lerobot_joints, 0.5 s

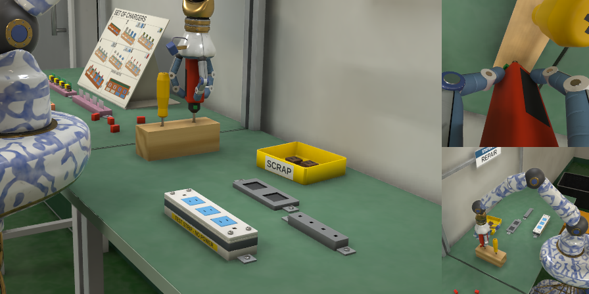R joints 13 40 14 89 -9 54 -56, 569 -27 140, -3 3 -100, 52 86 1, 36, tips 0 -23 143, 19 18 145, -29 1 143. Torso joints 589. Base. Camera -674 -937 467, 80 53 -28, 56 -83 3
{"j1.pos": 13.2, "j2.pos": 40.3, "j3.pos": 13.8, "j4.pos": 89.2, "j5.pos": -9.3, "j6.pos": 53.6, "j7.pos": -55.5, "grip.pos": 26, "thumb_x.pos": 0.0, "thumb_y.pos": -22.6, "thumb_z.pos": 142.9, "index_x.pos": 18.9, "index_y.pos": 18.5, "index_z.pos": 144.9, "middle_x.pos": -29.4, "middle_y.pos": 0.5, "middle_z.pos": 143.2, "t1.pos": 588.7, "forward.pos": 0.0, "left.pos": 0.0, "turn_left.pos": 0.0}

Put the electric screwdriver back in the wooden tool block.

{"j1.pos": 13.1, "j2.pos": 40.5, "j3.pos": 13.8, "j4.pos": 89.2, "j5.pos": -9.4, "j6.pos": 53.4, "j7.pos": -55.5, "grip.pos": 16, "thumb_x.pos": 0.0, "thumb_y.pos": -16.6, "thumb_z.pos": 140.4, "index_x.pos": 9.7, "index_y.pos": 12.2, "index_z.pos": 139.9, "middle_x.pos": -19.0, "middle_y.pos": -3.1, "middle_z.pos": 138.6, "t1.pos": 588.9, "forward.pos": 0.0, "left.pos": 0.0, "turn_left.pos": 0.0}
